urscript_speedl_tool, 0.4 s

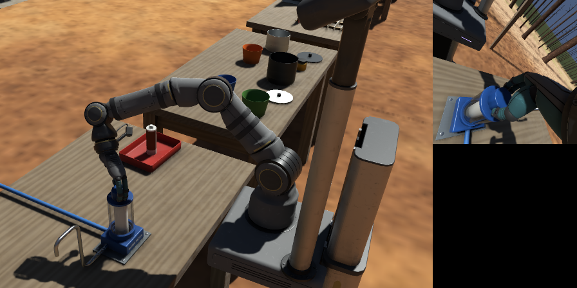R -209 810 978, 0 100 0, 45 0 -89, 36, tips 12 16 104, 19 65 105, 3 64 105. Base. Camera 1003, 4 55 84, 100 -7 0

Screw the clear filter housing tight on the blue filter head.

speedl(in_tool([-0.001, 0.000, 0.000, 0.01, 0.00, 1.89]), a=5)
rq_move(189)
set_thumb([0.001, 0.007, -0.003])
set_index([0.000, -0.007, -0.002])
set_middle([0.000, -0.006, -0.002])
set_base([0.000, 0.000, 0.000])
